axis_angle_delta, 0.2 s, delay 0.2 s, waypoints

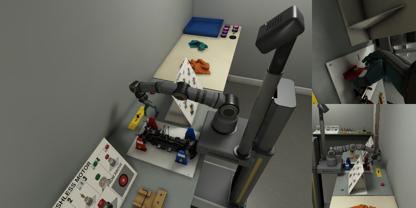R 521 42 90, -2 40 -91, -96 -28 -10, 53, tips 12 8 104, 18 74 105, 3 74 105. Base. Camera 68 870 1066, 32 -66 -68, -92 -39 -6

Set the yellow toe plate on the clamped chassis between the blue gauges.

position: 3.1 -0.2 -0.6; rotation: -0.06 -0.33 0.94 29.2; gripper: 3.2; thumb: 0.1 1.6 -0.2; index: 0.0 -1.1 0.0; middle: 0.0 -0.8 -0.1
base: 0.0 0.0 0.1
